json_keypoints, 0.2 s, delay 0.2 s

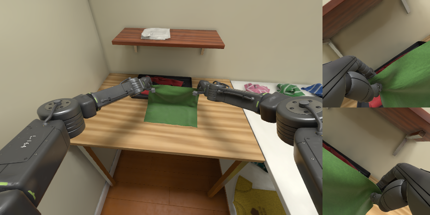R 766 -137 987, 38 17 -91, 92 -1 39, 0, tips 12 40 101, 14 48 105, 3 46 104, -10 42 103, -24 43 92. L 769 133 988, 38 -18 -91, -92 0 -39, 0, tips 14 -43 101, 19 -47 107, 3 -37 102, -10 -38 102, -23 -40 92. Base. Head 6 45. Camera 137 8 1471, 71 7 -71, 10 -100 0
{"right": {"points": [720.6, -156.8, 1096.4, 757.3, -136.7, 983.5, 775.7, -136.9, 991.2], "thumb": [12.1, 40.0, 101.3], "index": [14.1, 48.0, 105.1], "middle": [2.6, 45.9, 104.2], "ring": [-10.2, 42.0, 102.6], "little": [-23.6, 43.3, 91.8]}, "left": {"points": [723.3, 154.3, 1096.9, 759.8, 133.4, 984.1, 778.2, 133.3, 991.9], "thumb": [14.4, -43.4, 100.6], "index": [19.3, -47.3, 106.6], "middle": [3.4, -36.9, 102.0], "ring": [-10.4, -37.9, 101.9], "little": [-22.8, -40.2, 91.6]}, "base": [0.0, 0.0, 0.000], "head": [0.098, 0.779]}

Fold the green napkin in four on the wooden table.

{"right": {"points": [681.4, -154.9, 1081.0, 722.9, -134.9, 969.8, 741.0, -135.1, 978.3], "thumb": [16.1, 59.3, 90.5], "index": [16.3, 32.3, 98.6], "middle": [3.5, 40.1, 101.5], "ring": [-10.2, 41.9, 102.6], "little": [-23.5, 43.3, 91.8]}, "left": {"points": [686.5, 155.7, 1081.0, 727.5, 134.6, 969.8, 745.6, 134.4, 978.3], "thumb": [16.7, -60.5, 90.2], "index": [15.9, -27.0, 97.5], "middle": [3.7, -35.2, 100.9], "little": [-22.7, -40.2, 92.2]}, "head": [0.097, 0.781]}
